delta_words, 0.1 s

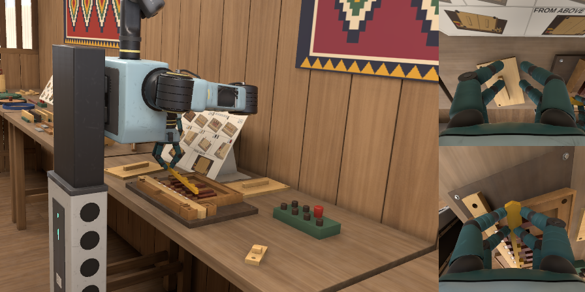R -158 424 1550, 3 100 -4, 95 -1 33, 17, tips 19 -14 129, 19 19 130, -19 10 131, -19 -9 131. L -176 378 1802, 0 100 0, 59 0 -81, 25, tips 19 21 131, 19 -21 131, -19 -20 131, -19 21 132. Base. Camera 1313, 1 22 98, 100 -6 0

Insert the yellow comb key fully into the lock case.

R left 38 down 4 away 16 ccw 7 tipleft 1 close 15t500527485i500456470m500460468r500541466 L right 0 close 1t500500500i500500500m500500500r500500500 B500500500
